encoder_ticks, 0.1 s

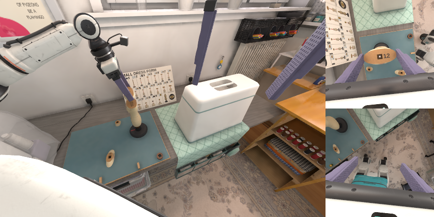R joints 140 15 -101 85 -42 98 -112, 370 -36 516, 0 0 -100, 0 -100 0, 128. L joints 90 67 -73 100 97 -92 -14, 483 326 330, 17 -19 -97, -75 -66 0, 94. Torso joints 391. Base. Camera 146 29 633, 67 25 -70, 35 -94 0
3644,2222,897,3010,1567,3167,773,128,3074,2807,1218,3187,3150,996,1888,94,391,0,0,2048

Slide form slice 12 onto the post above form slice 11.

3644,2222,897,3010,1567,3167,773,128,3046,2816,1212,3199,3136,1026,1885,90,391,0,0,2048
